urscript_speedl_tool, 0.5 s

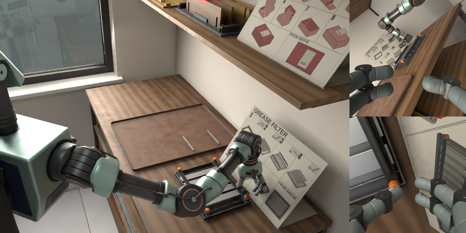R 318 911 910, 18 98 -5, 97 -17 16, 15, tips 0 -15 144, 12 17 146, -12 17 146. L -402 860 1071, 95 1 -31, -21 78 -59, 33, tips 0 26 129, 12 -24 130, -12 -24 130. Base. Camera 974, 1 53 85, 100 -2 0

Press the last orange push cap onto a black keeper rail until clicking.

speedl(in_tool([0.000, -0.002, 0.003, 0.00, 0.00, 0.00]), a=5) # right
rq_move(180) # right
set_thumb([0.000, -0.022, 0.003]) # right
set_index([0.000, 0.007, 0.001]) # right
set_middle([0.000, 0.010, 0.002]) # right
speedl(in_tool([0.000, 0.000, 0.000, 0.00, 0.00, 0.00]), a=5) # left
rq_move(189) # left
set_thumb([0.000, 0.000, 0.000]) # left
set_index([0.000, 0.000, 0.000]) # left
set_middle([0.000, 0.000, 0.000]) # left
set_base([0.000, 0.000, 0.000])
